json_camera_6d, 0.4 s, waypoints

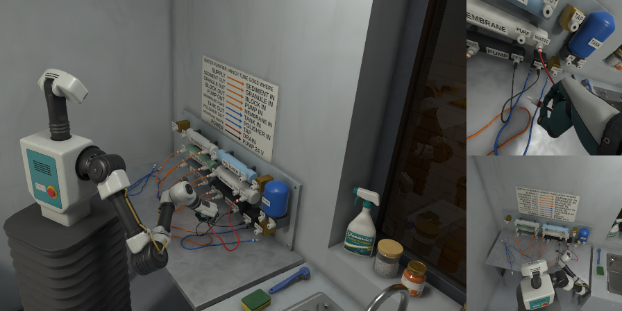R -107 279 1769, -4 79 61, 98 -9 18, 0, tips 18 37 106, 19 53 108, 7 45 63, -10 42 56, -22 41 51. Base. Camera 1970, 5 -90 -44
{"arm": {"position": [-0.107, 0.279, 1.769], "rotation": [-0.196, -0.602, 0.774, 0.980, -0.086, 0.182], "gripper": 0.000, "thumb": [0.018, 0.037, 0.106], "index": [0.019, 0.053, 0.108], "middle": [0.007, 0.045, 0.063], "ring": [-0.010, 0.042, 0.056], "little": [-0.022, 0.041, 0.051]}, "base": [0.000, 0.000, 0.000]}

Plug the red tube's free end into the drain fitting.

{"arm": {"position": [-0.045, 0.312, 1.764], "rotation": [0.283, -0.651, 0.705, 0.955, 0.121, -0.272], "gripper": 0.000, "thumb": [0.019, 0.046, 0.100], "index": [0.022, 0.043, 0.101], "middle": [0.007, 0.045, 0.063], "ring": [-0.010, 0.042, 0.057], "little": [-0.021, 0.041, 0.052]}, "base": [0.000, 0.000, 0.000]}
